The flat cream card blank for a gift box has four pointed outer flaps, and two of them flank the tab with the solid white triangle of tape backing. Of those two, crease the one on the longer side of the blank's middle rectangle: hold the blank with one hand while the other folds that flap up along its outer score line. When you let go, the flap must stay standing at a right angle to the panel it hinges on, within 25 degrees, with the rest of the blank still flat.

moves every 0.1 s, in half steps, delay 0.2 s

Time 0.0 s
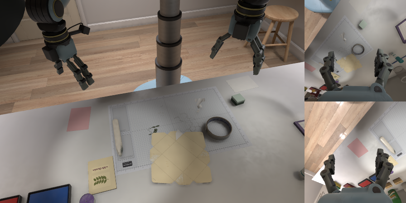C547 R431608379500600500584500445104e445530455 L553593373499600500584501446104e599478404

hold
E508500
E525500
R500498500 E541500
E541500
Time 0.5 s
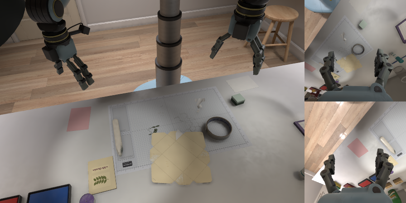C547 R431608379500600500584500445104e445530455 L553593373499600500584501446104e599478404

L499498502
L499498502
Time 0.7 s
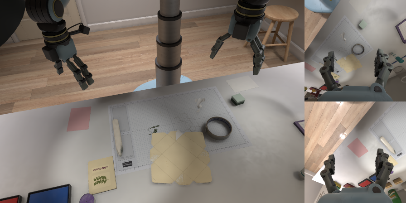C547 R431608379500600500584500445104e445531455 L553593373499600500584501446104e599478404

hold
hold
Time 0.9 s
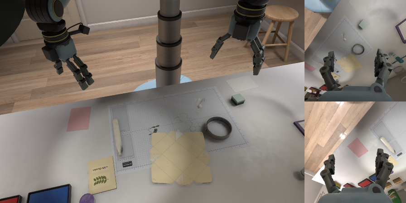C547 R431608379500600500584500445104e445531455 L553593373499600500584501446104e599478404

hold
hold
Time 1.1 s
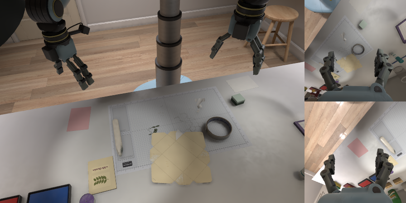C547 R431608379500600500584500445104e445531455 L553593373499600500584501446104e599478404

hold
R496498500498502499460e497514501 L502504516497500501470
R492498499499504497460e497534507 L503508536495500502500e546524514
R488498498496506494460e495542509 L501510552492502503500e563540520
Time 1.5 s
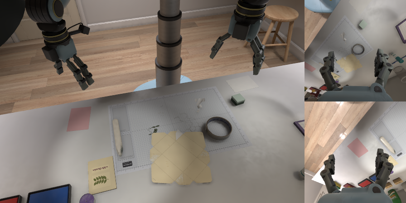C547 R431608379500600500584500445104e445531455 L553593373499600500584501446104e599478404

R490500492492508493460 L498512559490502503500
R497498486487504489460 L494514560486504503500
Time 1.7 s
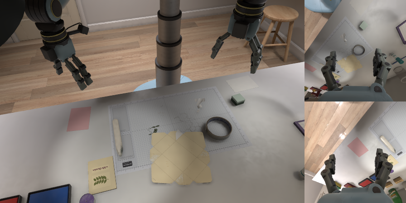C547 R430608379500600499583499444097e445534456 L554594377498600498584500446092e603480406

R508502484486500486460 L492518559485504505500
R519506484485496483460 L490524554486502508500
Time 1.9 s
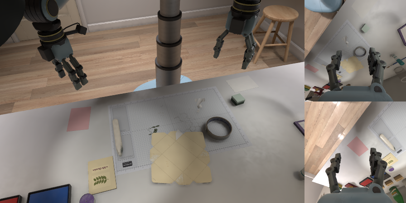C547 R429608378503600496581495442071e444538457 L553595383497600495584499445074e611486408

R525508486485496483460 L488528547487498512500
R525514490486496482472 L487530540490496513500
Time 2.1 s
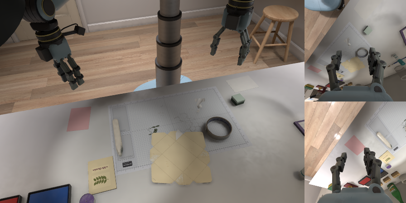C547 R430608376508599491581488442042e444542458 L552597389495599489583498444074e618493410

R526516495486494482500 L485528533492492516500e548618547
R525516497486494482500 L485528526492490514500e532584538
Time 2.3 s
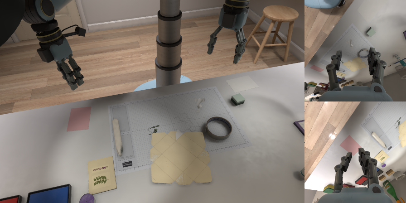C547 R432609375515598486581480445013e444546459 L551600394491598484583498444074e624504414

R525518501488496482500 L487526523492486514500
R526518504489496483500 L489526517494482515500e523590552
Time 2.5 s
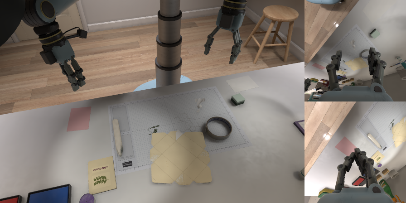C547 R435611374522596482580472447000e444550461 L550603398486597481584501446074e630516419

R528518505489494483500 L489528513494478515500e526630583
R529518507489494483500 L490532503492470514500
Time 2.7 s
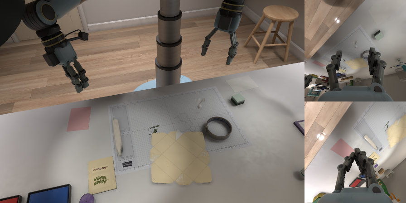C547 R438613374528593478579464450000e445554463 L548606400482596477587504450074e632523422

R526520510489496483500 L493532491493464512500
R525522512490496481500 L494528476496464511500
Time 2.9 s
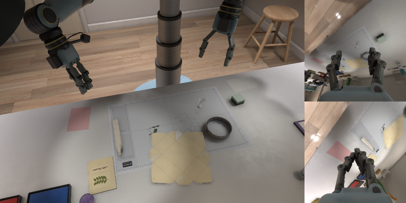C547 R441615374534590475578457454000e445557465 L547609402479594474590509457074e635537431

R525522512492496482500 L494524459497464507500
R527522513491496484500 L492520443500462506500
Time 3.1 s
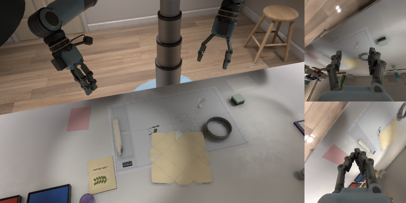C547 R444617375540587472576451457000e446561467 L546613401478592469594512469074e634553442

R528520515491494484500 L485516434503462508500
R528522517492496482500 L480508426506464507500
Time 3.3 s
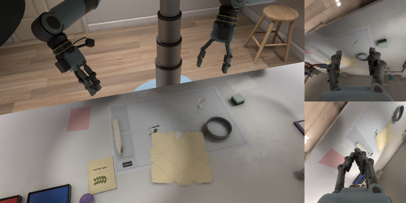C547 R446619376547583470573445459000e446564469 L545616396479591465597515482074e630564448

R528522517492496482500 L474500419508466507500
R527520519492496482500 L471494416510466506500
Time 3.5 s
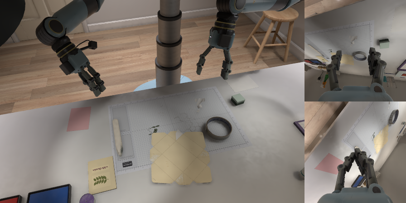C547 R450622378552579468570439463000e447568471 L544618389482591464598518496074e623574450

R526518521492496482500 L470492417513466505500
R524520520493498484500 L469496419514466503500
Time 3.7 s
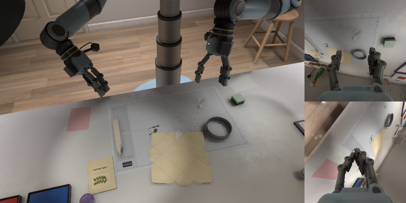C547 R452624379556576467567435464000e447570473 L542618383483592464598520506074e613582448

R524520520493498484500 L470504422516466502500
R524518522492498482500 L472514424519466501500
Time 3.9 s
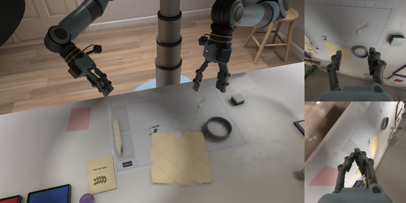C547 R455626382563570465562428468000e448573475 L538617372486594468595522522074e602587442

R524518522492498482500 L471524426520468499500
R522516521493500484500 L470532433520470497500
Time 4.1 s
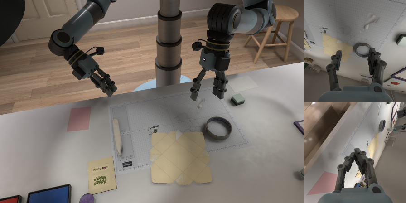C547 R458628384567565464558424471000e448576478 L534618364489596473591521535074e590589436

R521518523493500484500 L472534440521472495500
R517516524493500484500 L474536447521472495500
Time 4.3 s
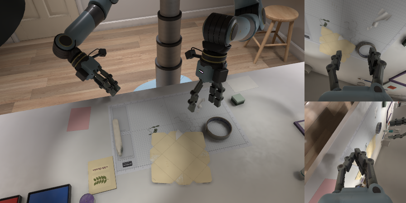C547 R460630386571560462553420473000e449578480 L531621356492598479586517547074e579589430

R514512520494502487500 L476538452519474495500
R512510518495502490500 L482540463513480494500
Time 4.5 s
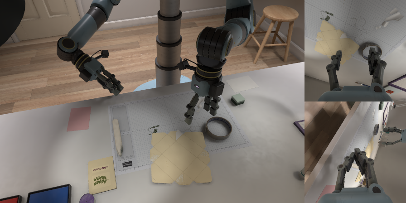C547 R463632389574555461549416475000e449581482 L528624349495599487581511557074e569587424

R512506513495500490500 L489540472508486495500
R509504510497500492500 L494538483503492497500
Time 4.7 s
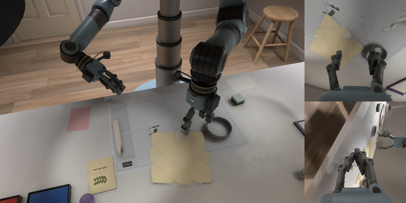C547 R464634391576550459544413477000e450583485 L525629344498600495576505565074e561583418

R505504508498500495500 L496534488501496498500
L500522494
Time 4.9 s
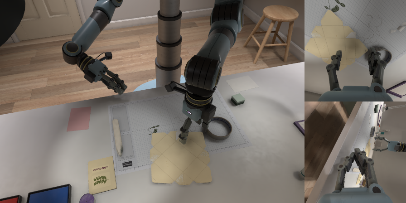C547 R465635392578546458541411478000e450584486 L523633341500600500572501569074e555580415

hold
hold
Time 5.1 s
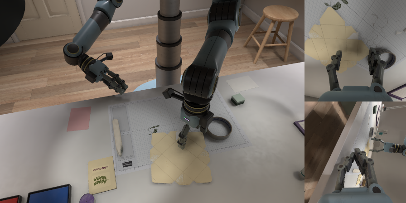C547 R466635393579545458539411479000e450585487 L522637340500600501571499570074e553578413

hold
hold
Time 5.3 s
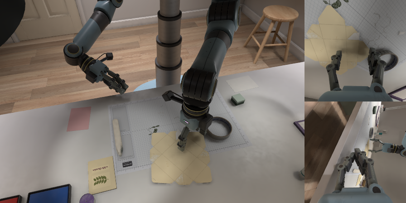C547 R466635393579544458539410479000e450585487 L522638340500600501571499570074e553578413

hold
L497504492
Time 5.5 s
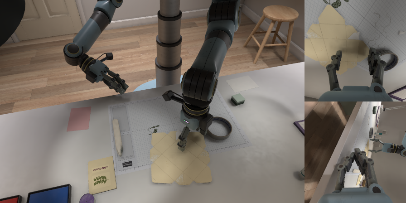C547 R466635393579544458539410479000e450585487 L522638340500600500571500570074e553578413

L491510486
L494512489
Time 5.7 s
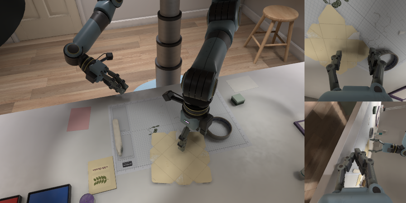C547 R466635393579544458539410479000e450585487 L522638339500600500571500570074e553578413

L500510500
L510506508
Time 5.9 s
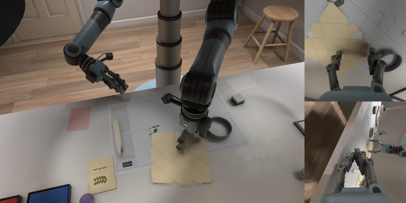C547 R466635393579544458539410479000e450585487 L521640338500600500571500570074e551576412

L516502515
L519500518
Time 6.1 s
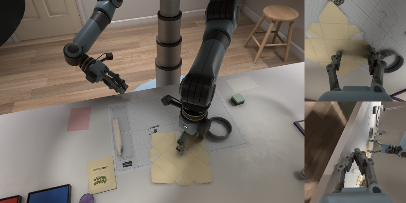C547 R466635393579544458539410479000e450585487 L521641338500600500571500570074e551576411

L520500521
L518500520
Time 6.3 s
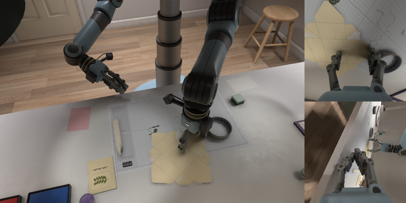C547 R466635393579544458539410479000e450585487 L523641340501600500571500571074e553577413

L518500520
L519498518
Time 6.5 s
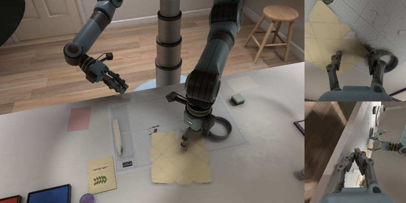C547 R466635393579544458539410479000e450585487 L525641342500600500571500571074e555580415

L519498518
L510498513
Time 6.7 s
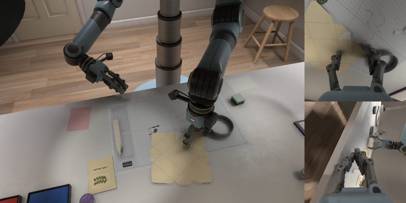C547 R466635393579544458539410479000e450585487 L527641344500600500571500570074e558582417

hold
L500500500
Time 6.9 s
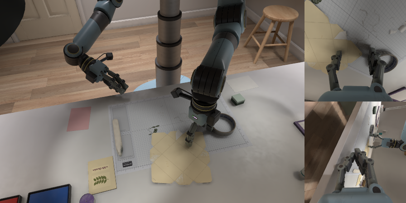C547 R466635393579544458539410479000e450585487 L529641346500600500571500570074e560583418

hold
hold
